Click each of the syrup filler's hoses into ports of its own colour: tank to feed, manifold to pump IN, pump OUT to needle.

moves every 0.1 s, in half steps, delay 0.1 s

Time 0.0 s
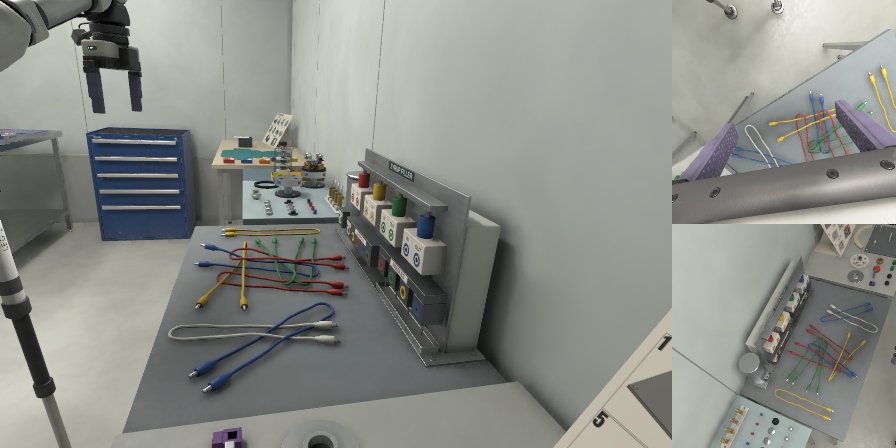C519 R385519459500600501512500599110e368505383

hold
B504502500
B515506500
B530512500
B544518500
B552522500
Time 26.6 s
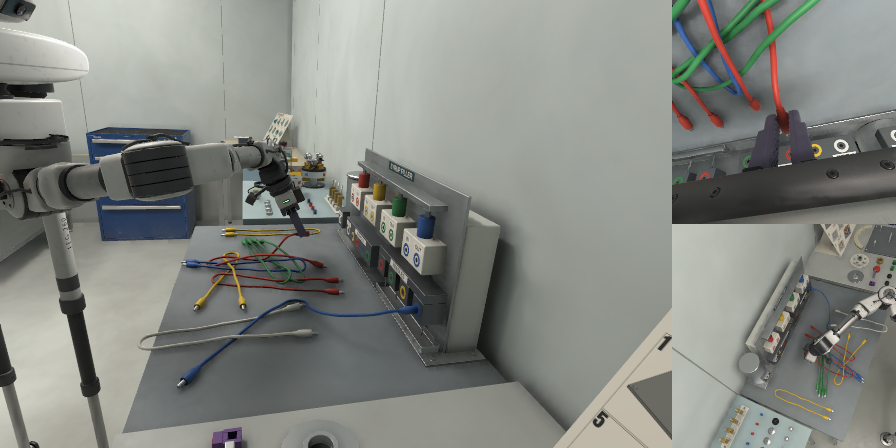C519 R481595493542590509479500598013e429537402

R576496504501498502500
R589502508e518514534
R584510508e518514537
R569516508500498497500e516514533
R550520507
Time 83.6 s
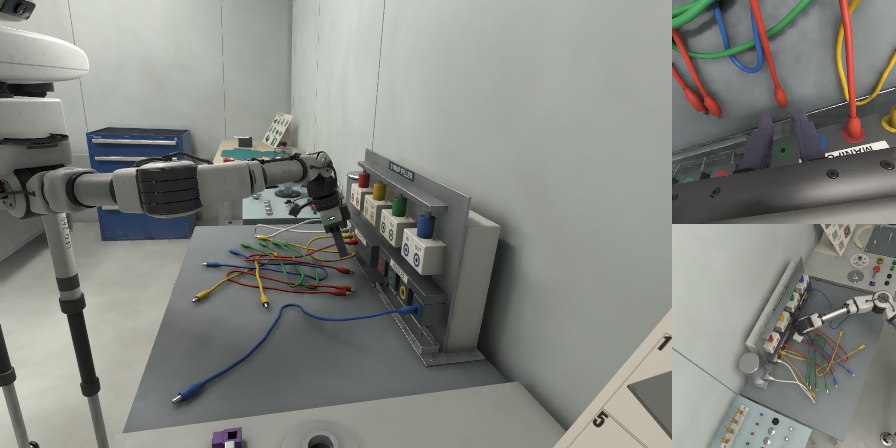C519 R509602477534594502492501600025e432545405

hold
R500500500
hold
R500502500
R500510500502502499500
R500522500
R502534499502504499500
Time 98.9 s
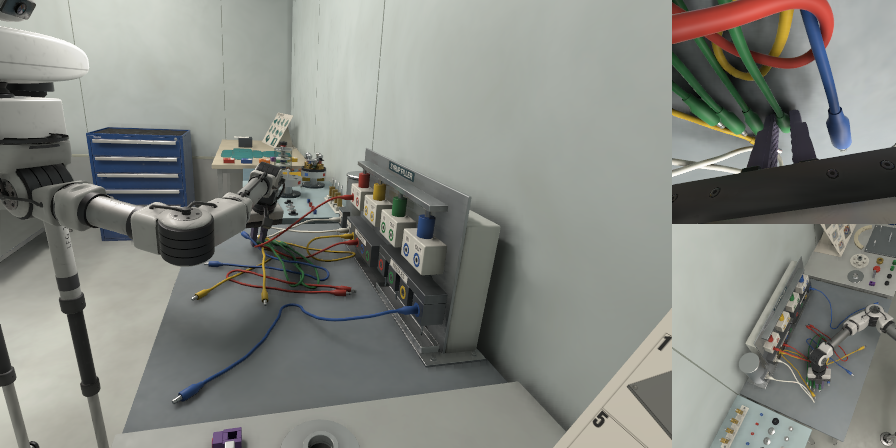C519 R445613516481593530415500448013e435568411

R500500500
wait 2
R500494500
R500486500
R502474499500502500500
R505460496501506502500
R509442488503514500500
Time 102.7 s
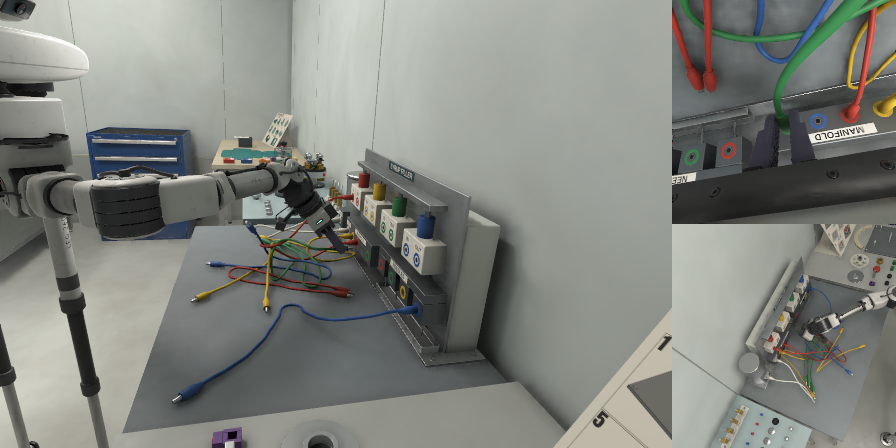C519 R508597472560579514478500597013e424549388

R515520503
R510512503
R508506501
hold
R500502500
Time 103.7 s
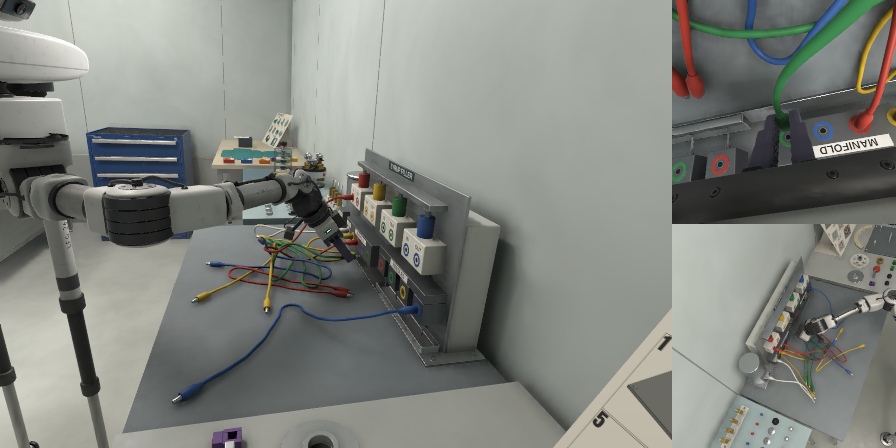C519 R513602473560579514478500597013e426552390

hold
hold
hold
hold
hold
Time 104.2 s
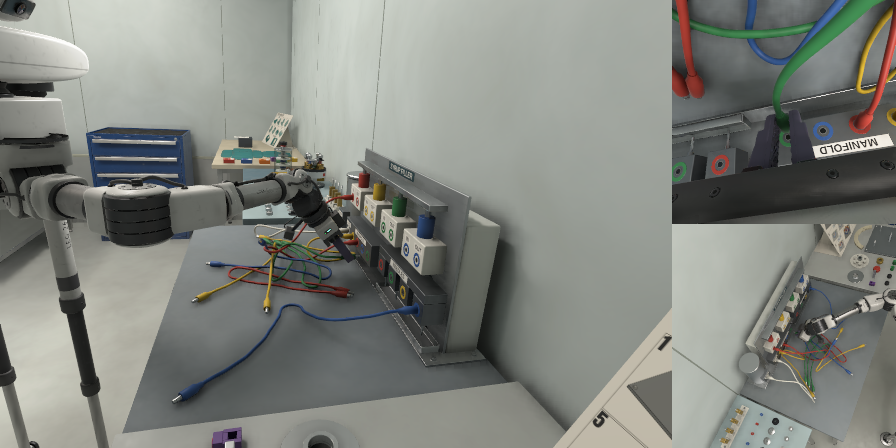C519 R513602473560579514478500597013e426552390

R503498500
R504496499
R508494497500500503500
R508494497
R509496498
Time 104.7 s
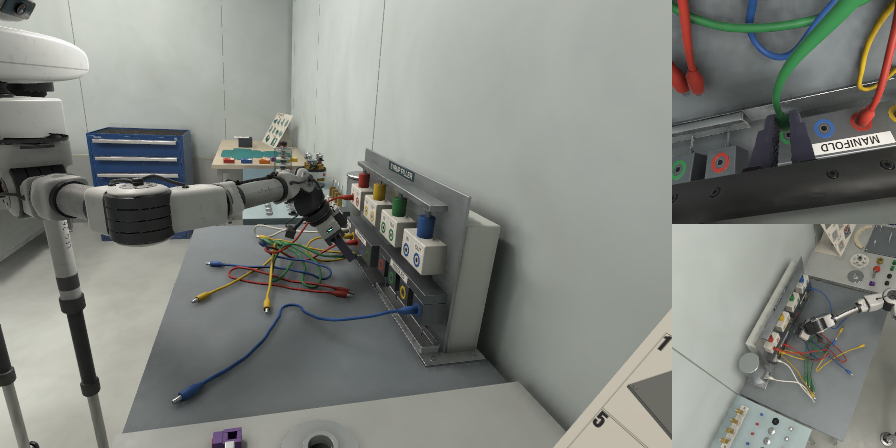C519 R514601472559580514478500597013e426552391

R508498501
R510500503
R511500501
R511502501
R510502503
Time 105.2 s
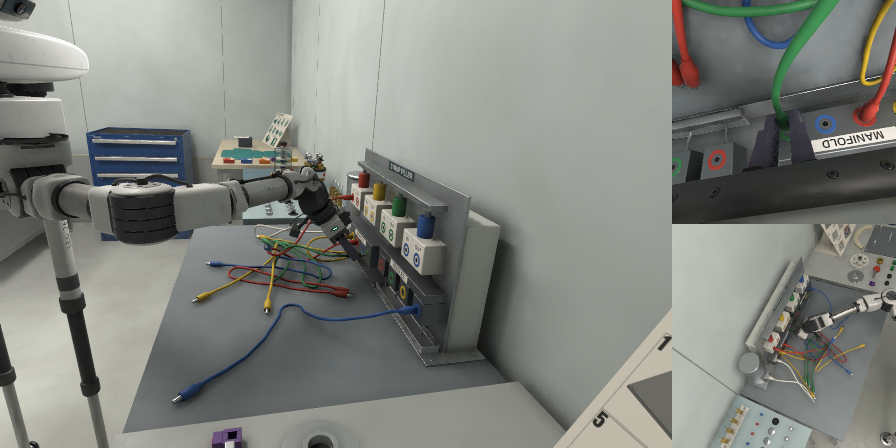C519 R516601473559580514478500597013e427552392

R510504503
R512504503500500497500
R512502503
R511500504
R515498503500498497500e502494506
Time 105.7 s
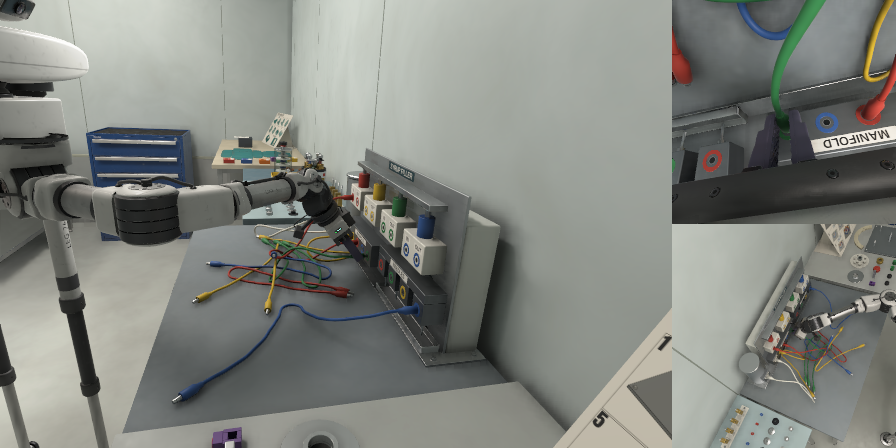C519 R518601473559579514478500598013e428553394

R516498505
R518498504502500496500
R521498504
R524498505502500493500
R528498507
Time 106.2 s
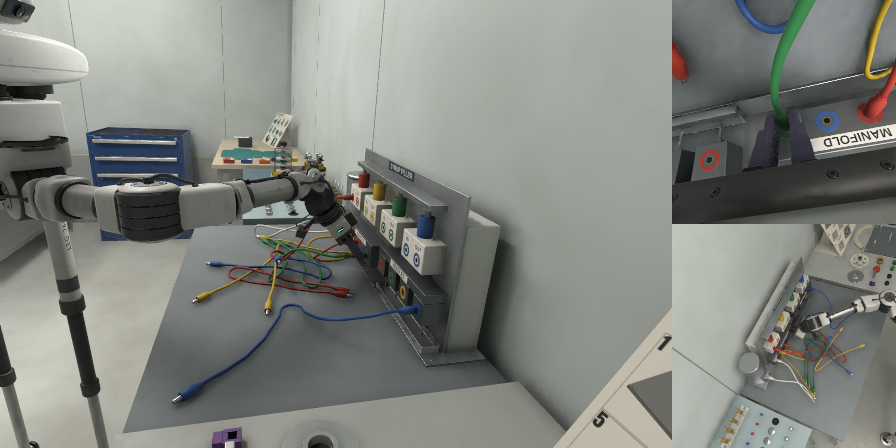C519 R520601473559580514478500598013e428552395

R530498507503498490500
R530498507503498490500
R533498507501498489500
R503504500500500500500
hold
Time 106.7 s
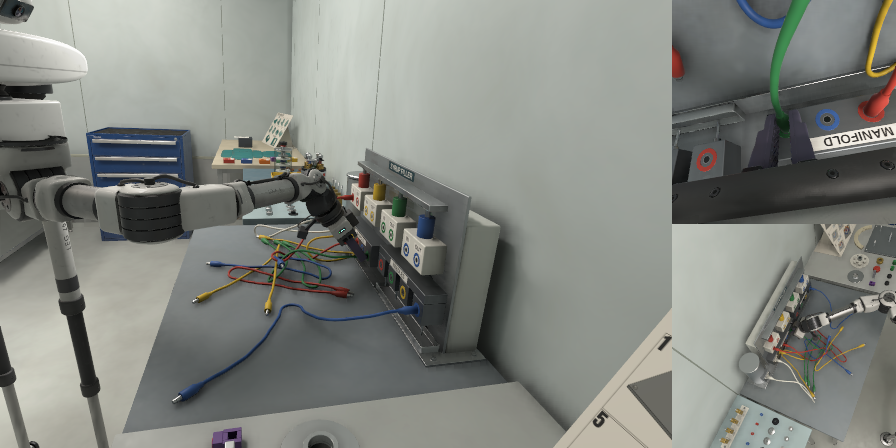C519 R521602474560579514477500597013e429553396

hold
hold
hold
hold
R501504502499500506500
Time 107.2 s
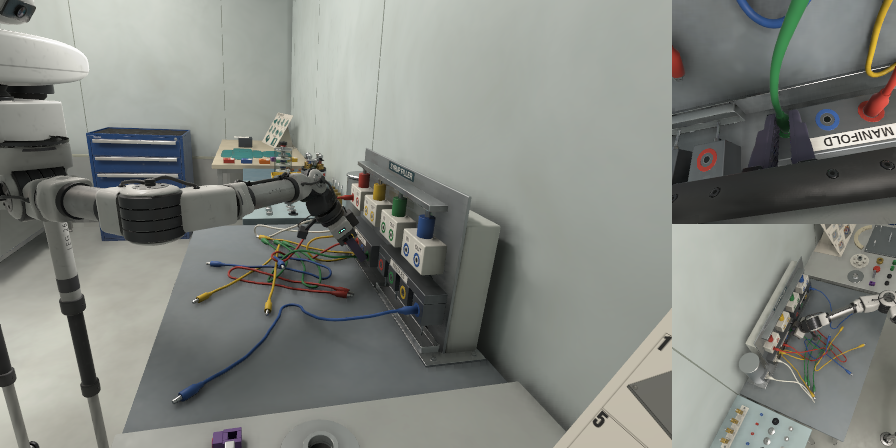C519 R521602474560579514478500597013e429553395

R498504501499500508500
hold
hold
R500500500500500500500
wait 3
R500500500500500500512
hold
hold
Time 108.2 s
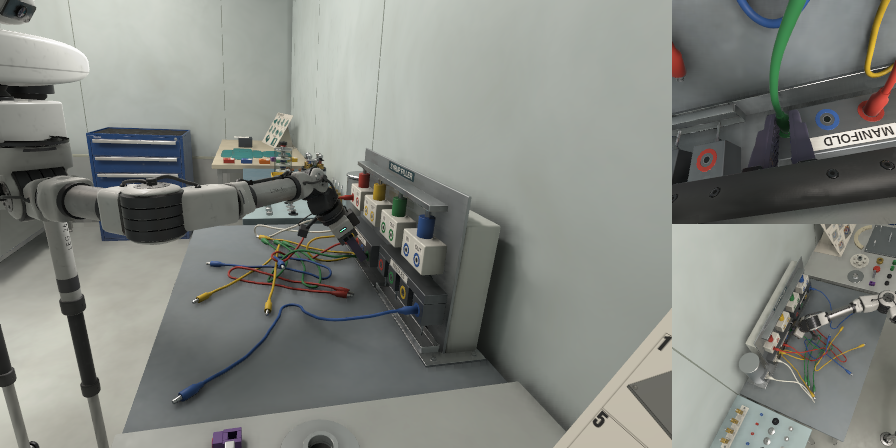C519 R521601474558580514478500598013e429553396

hold
hold
R496498498
R490496497500500503500
R485484497500502503500
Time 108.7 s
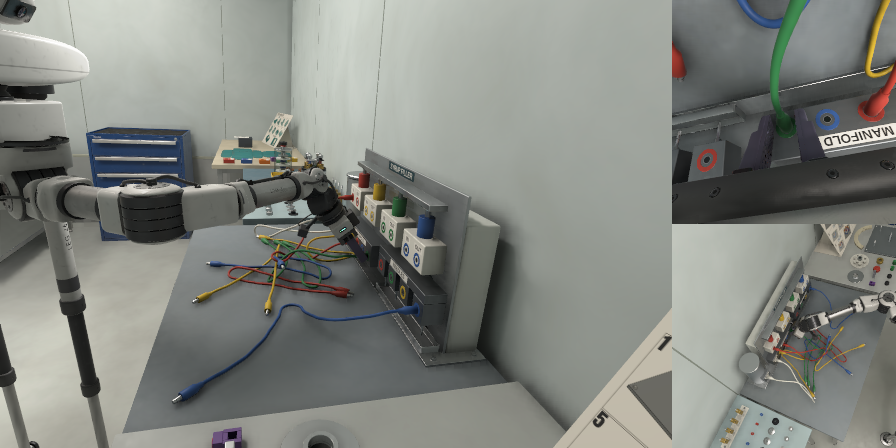C519 R520601473558580514478500597025e429553396

R478472494498506501500
R467456490498514501500
R457444487498524501500e488456491
R447442483498538501500e489450496
R439446479498550501500e492444506
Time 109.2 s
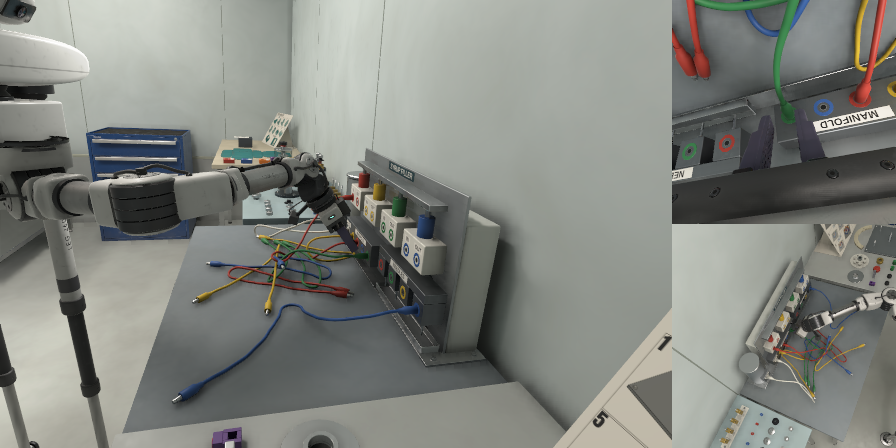C519 R513593471558581507487500599025e427547394

R431456475498562501500
R425468472498572501500
R423484471500578503500e509470531
R421496470501580502500e510476533
R420506471501580502500e509478531
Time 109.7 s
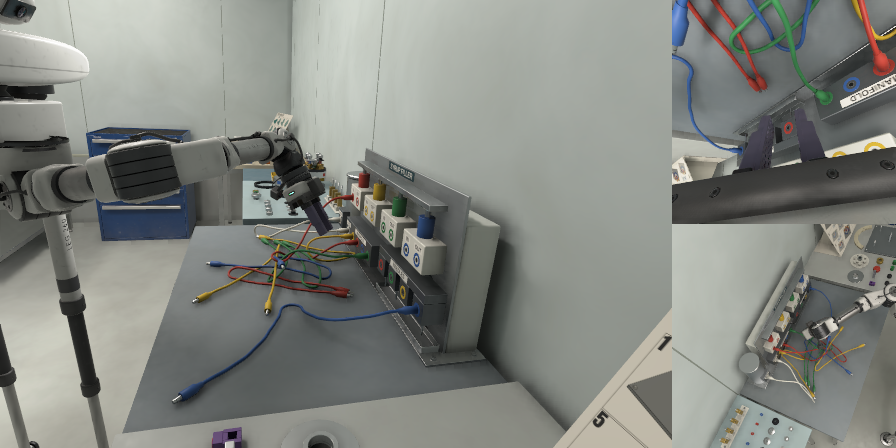C519 R496583465552582476541500591025e426536397

R421512470498580501500e505470529
R429518474498572501500e504474525
R439522476501562502500e499474518
R453526481501548502500e499484511
R465522487501534502500e500496507
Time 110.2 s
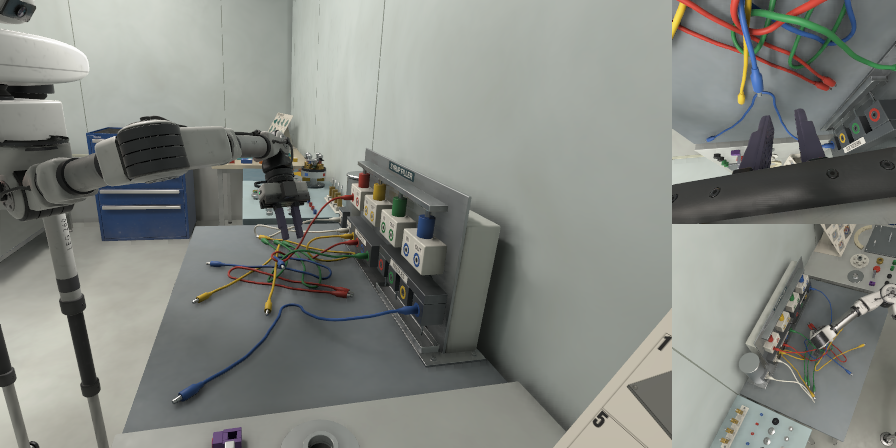C519 R477586458526583451588501547025e427529403

R478520494501520502500
R489516496500510500500
R496510498500504500500
R500504500
hold
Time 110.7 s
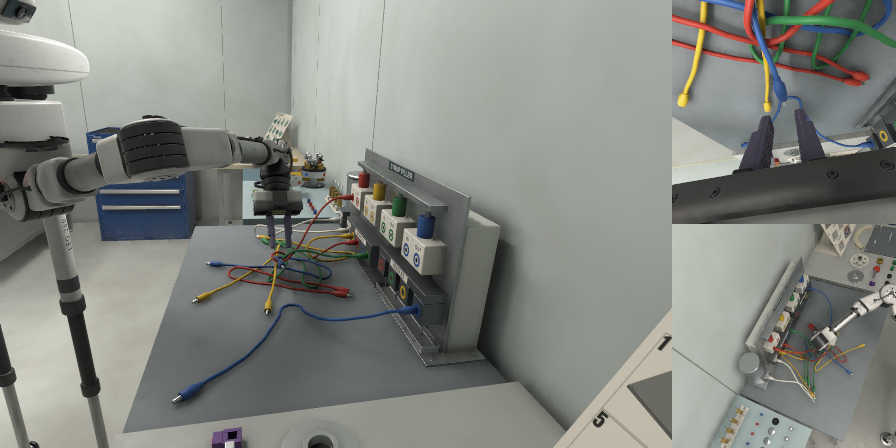C519 R471591456516583447595501531025e427529404

hold
R500508500
R500518500503500500500
R502534499507500502500
R500542497508500501500
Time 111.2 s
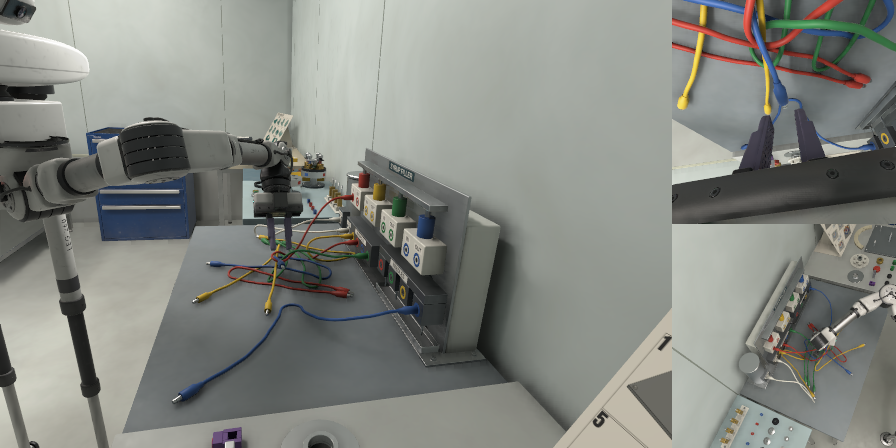C519 R472593456516584448595501531025e428531404

R500542497506500501500
R500534500503500500500e502512496
R500524500
R500514500
R500508500
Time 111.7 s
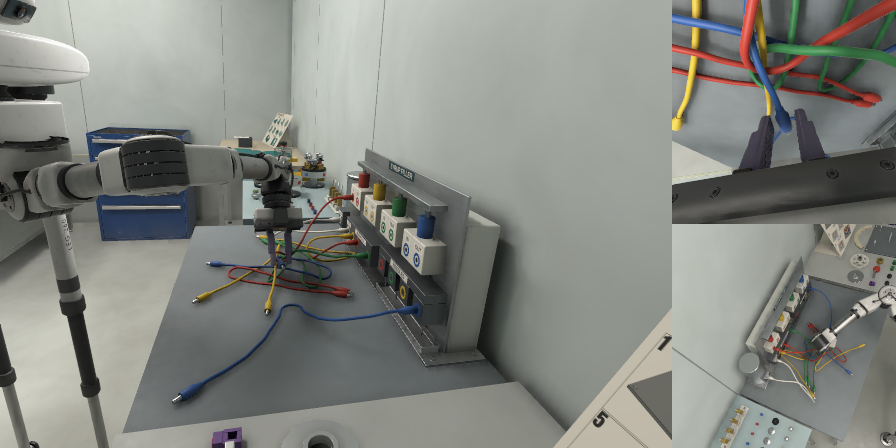C519 R472602456515586452595501531025e428535402

hold
R500500500
R500498500500500500475
hold
R500500500
hold
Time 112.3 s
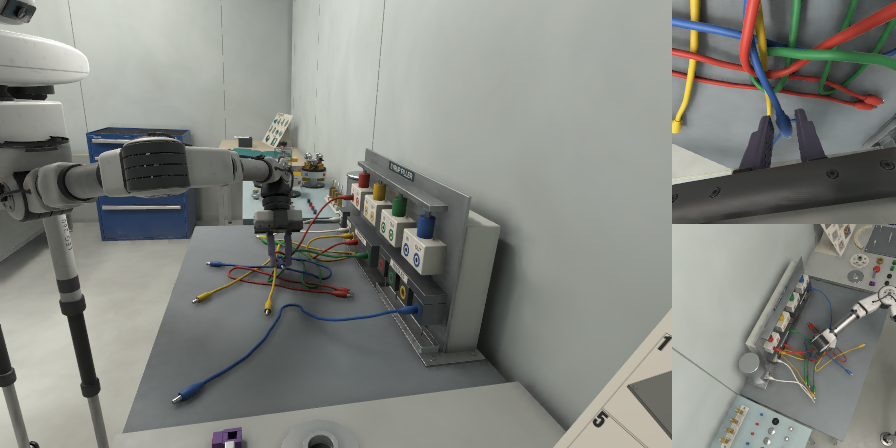C519 R472602456515586452595501531025e429536402

hold
hold
hold
hold
R500494500
R500486500
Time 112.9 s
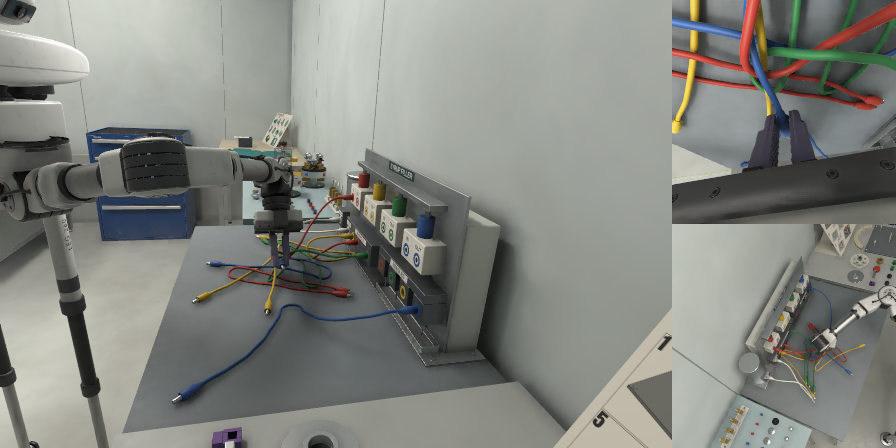C519 R472603456515586452595501531013e429536402

R498474504500498500500
R496462511500496500500
R493446523500490500500
R489434539500484500500e495462516
R484426555501474502500e496456528
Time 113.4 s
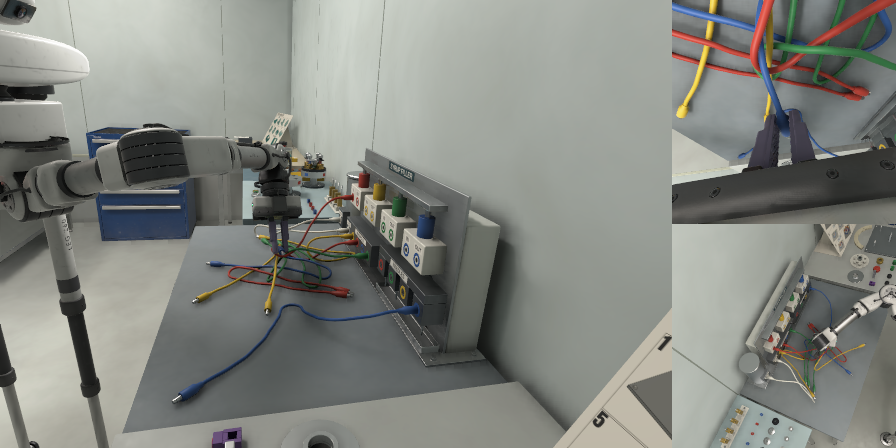C519 R471593459518586453593500536013e428533402

R484426571501466502500
R485434582502458503500
R490442589502450503500
R502454584504444502500e504484532
R513466576504442502500e503490520
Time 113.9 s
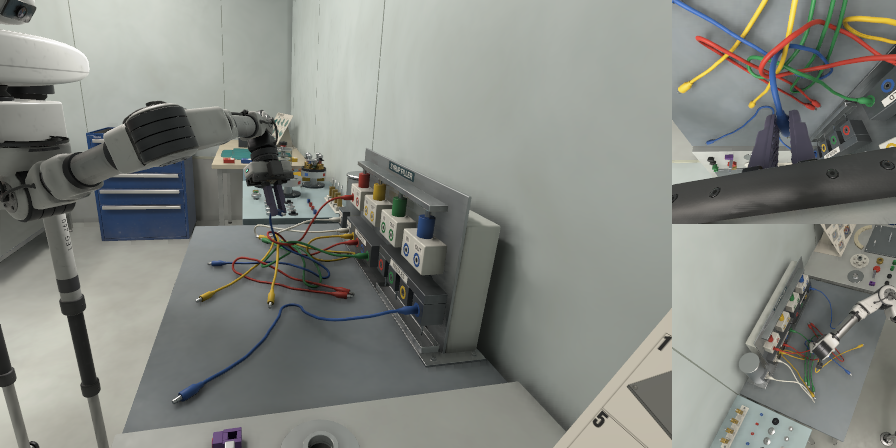C519 R467576478532587463575501567013e428524411

R529480561502440503500e503502508
R544490547502438503500e504512495
R557502529502438503500e503524478
R568514513502442503500e505536471
R579534498501446504500e504542466
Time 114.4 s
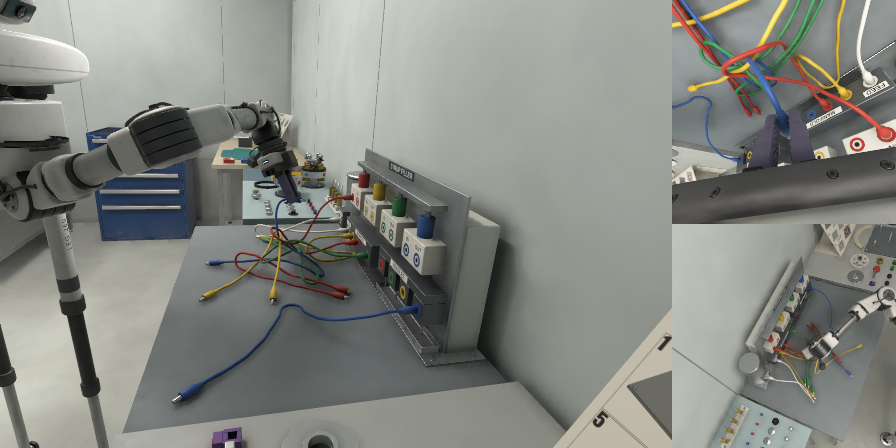C519 R478572491545588486529501596013e429525413

R584550488501448504500e505552464
R583566480501454504500e505560464
R579576475501460502500e505560471
R572576475500468500500e505554481
R563570480500474500500e506550488
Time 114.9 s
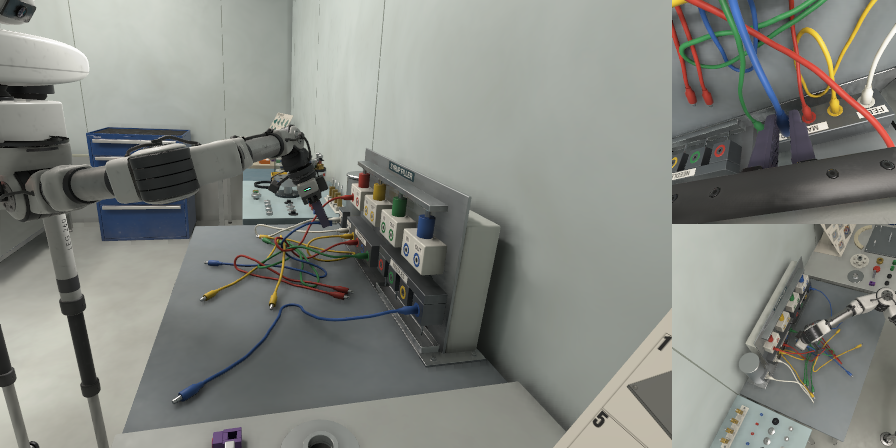C519 R499588486544590505489500599013e431539405

R549558485500482500500e506544495
R538546491500490500500e506534501
R523534497500496500500e504518505
R514524502
R507514502
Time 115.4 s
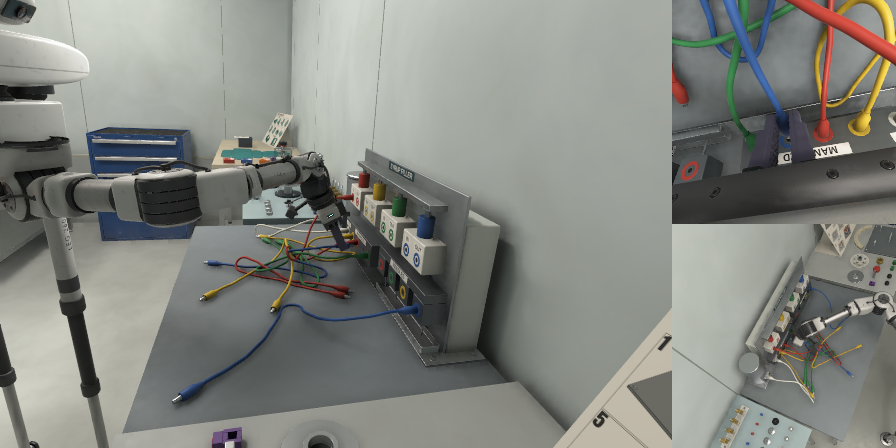C519 R509601484543590509478500597013e432548404

R506510501
hold
hold
hold
hold
R503498500
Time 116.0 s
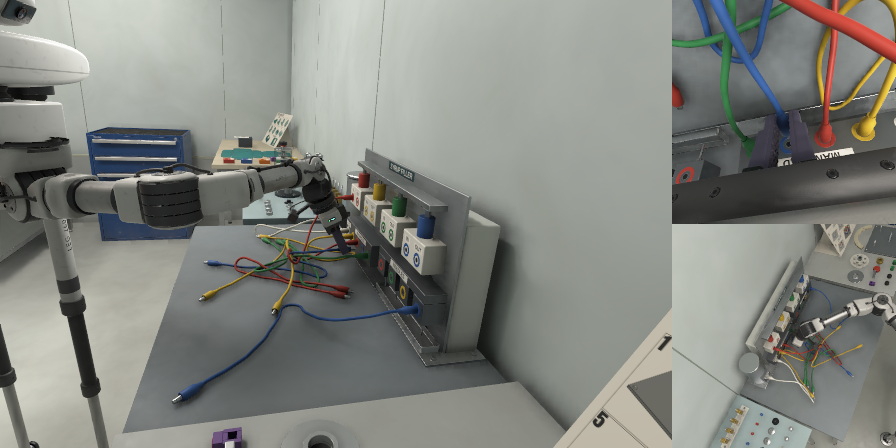C519 R510602484543590509478500597013e433550404

R506496498501500502500
R508496497
R508496497
R507498500
R510498503
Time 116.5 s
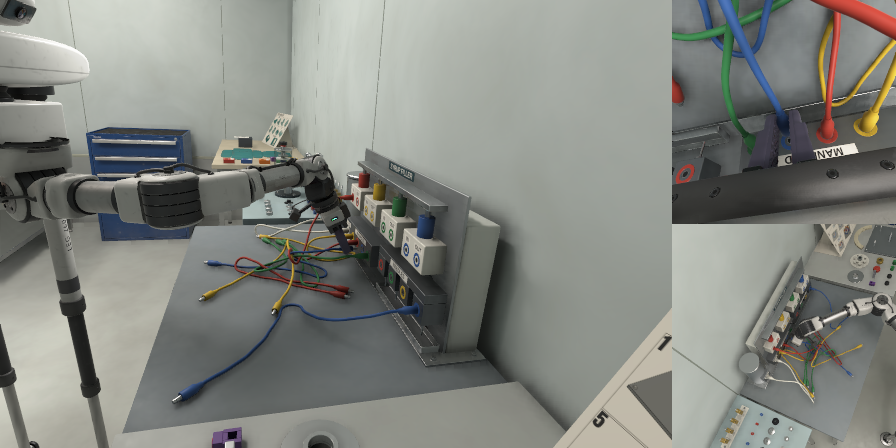C519 R511602484542590510478500597013e433550405

R511500501
R511502501
R510502503500498500500
R511502504
R511502504
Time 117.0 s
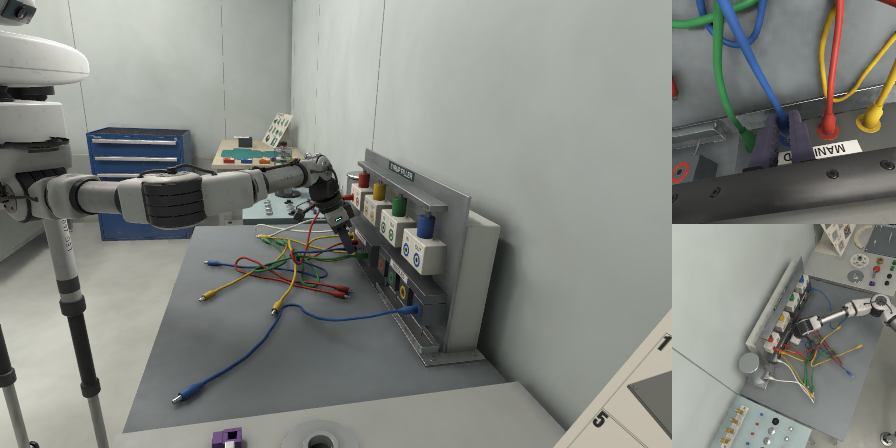C519 R514602484542590510477500597013e433550406

R512504503
R512502503500500497500
R512500503
R515500503502500496500
R516498505
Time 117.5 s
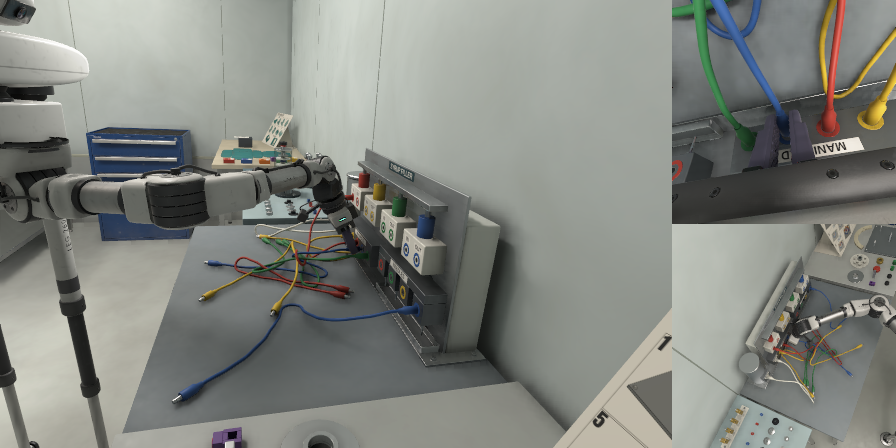C519 R516602485542590510477500597013e434551408

R518498504
R522498506501500494500
R525498506501500492500
R526498508503500490500
R528498507
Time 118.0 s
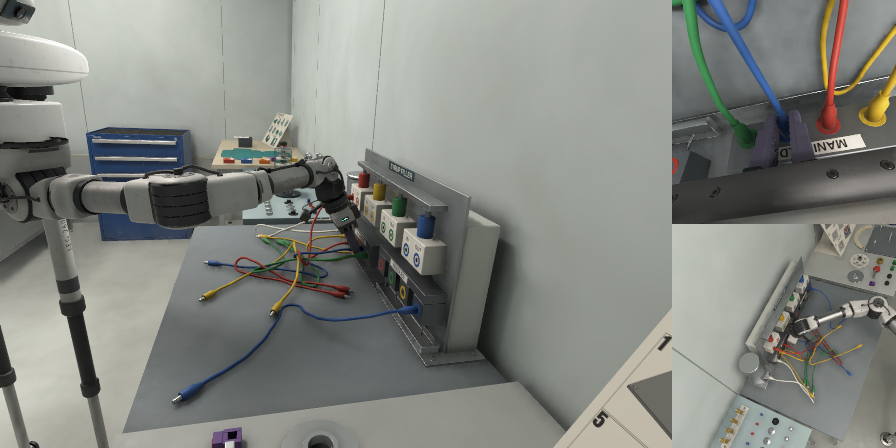C519 R517602485543590509477501597013e435551410

R530498507504500489500
R534498509e501496504
R503504500500500500500e500496500
Re500502500
R501504502
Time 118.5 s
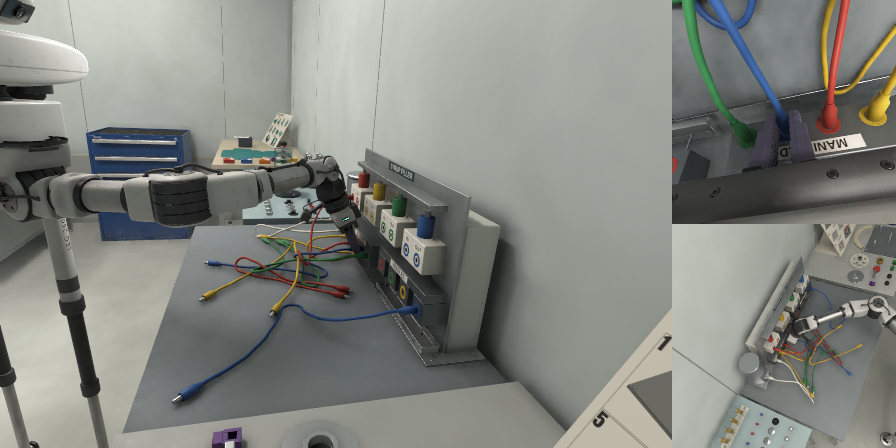C519 R517602485542590509477501597013e435551410

hold
hold
hold
R500504503498500504500
R497504502499500508500
R496504501
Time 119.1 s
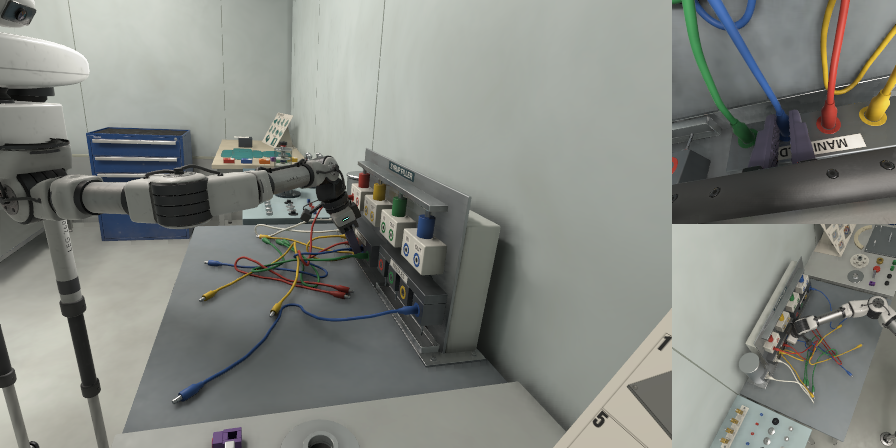C519 R517602485542590509477501597013e435551410

hold
hold
R500500500500500500500
hold
hold
hold
R500500500500500500512
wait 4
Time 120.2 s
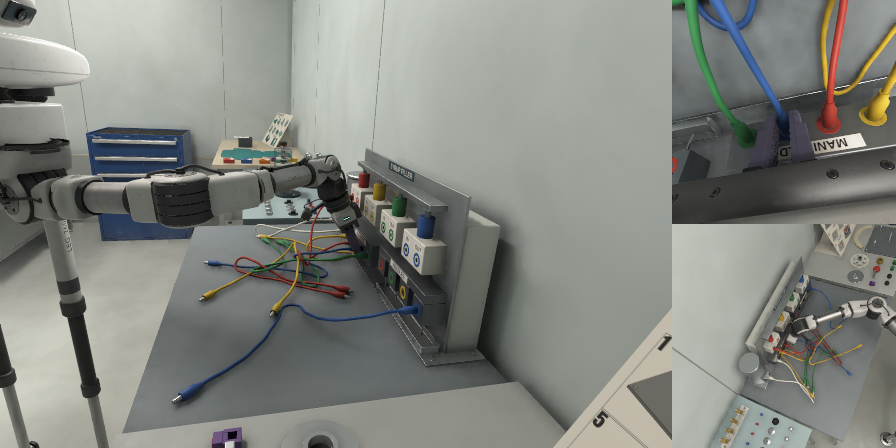C519 R517602485540591509477501597016e435551411

hold
R497500500
R494496499500500503500
R490490497
R489478496500502503500
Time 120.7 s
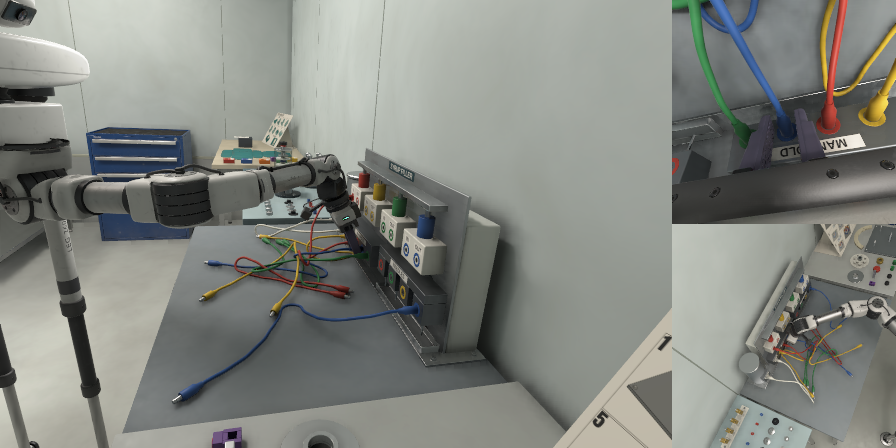C519 R517602485539591509477500597025e435551411

R487468487498504501497
R485460474498510501500
R483460458500518503500
R481464442500526503500e482472466
R481480426500532503500e478476459
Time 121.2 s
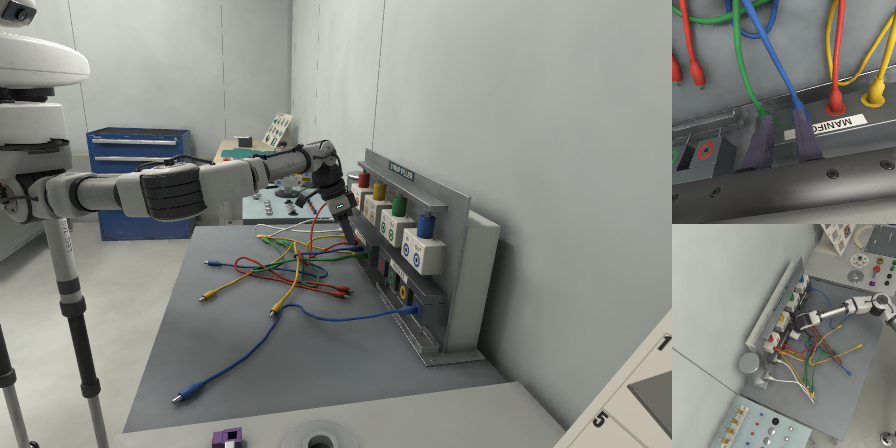C519 R513593478539592505486501599022e433547407

R483502415501538504500e478490454
R486522415501538504500e480502457
R489540423499534506500e482510463
R490546437500528503500e487516470
R493544455500520503500e490518477
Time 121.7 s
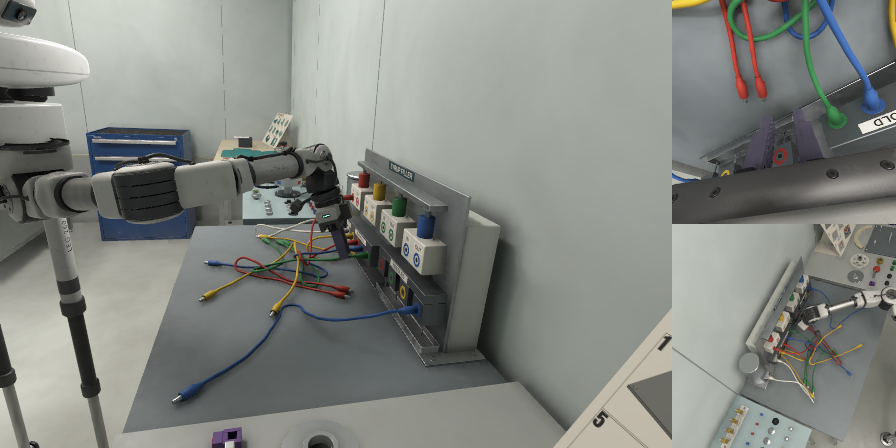C519 R509597458535593493517500598022e428545396

R495536471498512501500e495514486
R497526487500506500500e498510494
R499516496
hold
hold
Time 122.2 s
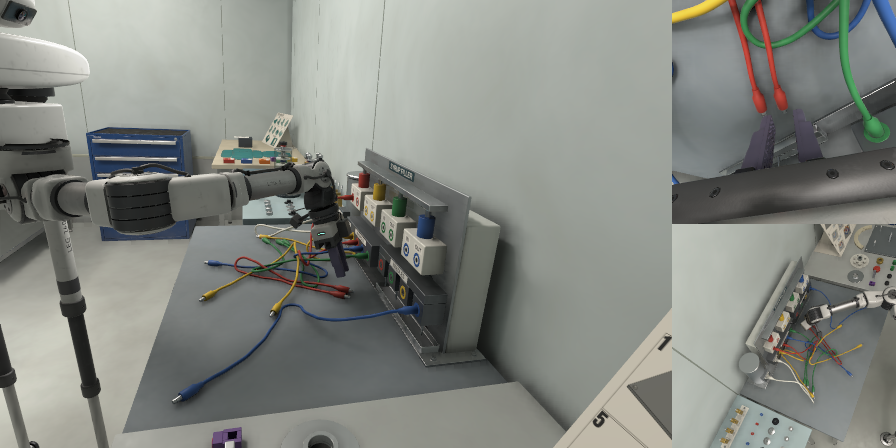C519 R508604453534594491525500597022e426548392

hold
R502506499500502500500
R502516499
R500528500
R500536500499502498500
R500536500
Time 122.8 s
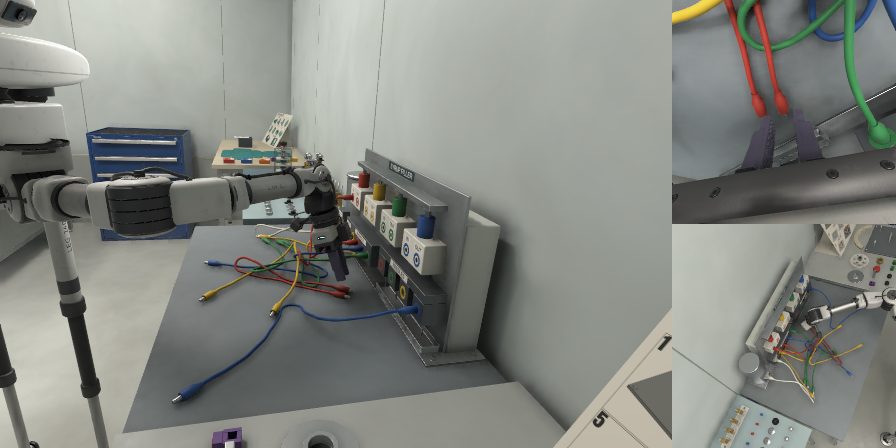C519 R508607452534594490526500597022e426550392

R500530500
R500520500
R500514500
hold
R500502500500500500478
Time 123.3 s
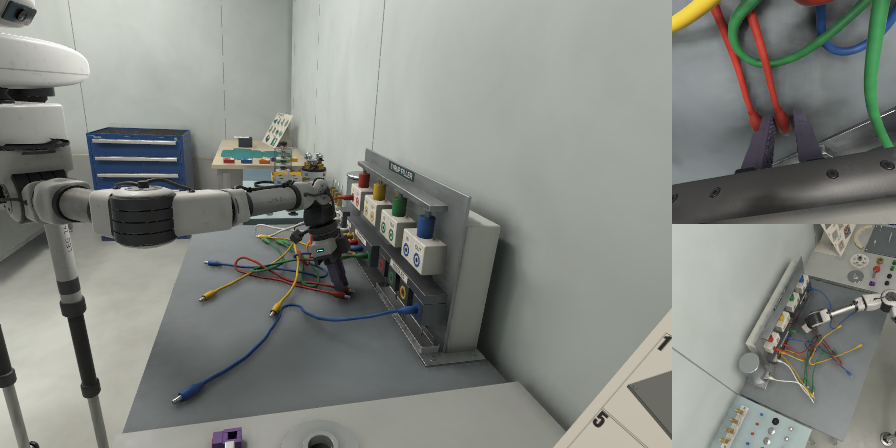C519 R508614453534593490527501596022e427554392

R500500497
R499500496
hold
hold
hold
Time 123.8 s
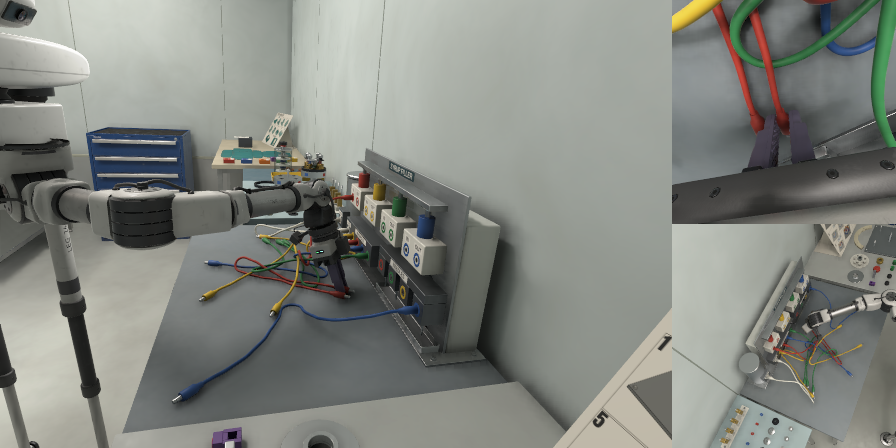C519 R508614452534593490527501596013e427554392

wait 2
R500492500
R500484500e497484500
R502470499500498500500
R503458498500492500500
R508440497500484497500
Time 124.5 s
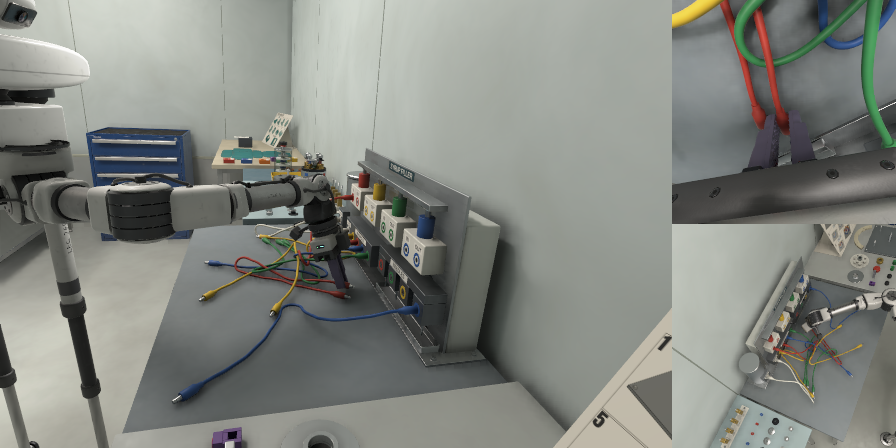C519 R508610452535593490526501597013e426551392

R511432494499474496500
R516432491501464494500e481472479
R520440487501456494500
R522458486501456494500
R523478490501462494500
